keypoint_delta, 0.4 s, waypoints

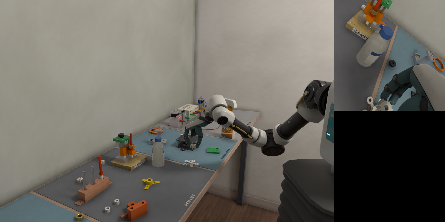R 117 448 1064, 1 100 0, -81 0 58, 22, tips 15 27 124, 24 63 125, 6 64 125, -10 42 57, -21 42 52. Base. Camera 567, 0 26 96, 100 1 0

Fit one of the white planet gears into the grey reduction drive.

R512499657476501500521501500t501507498i499496499m500497499r500500500l500500500 B500500500
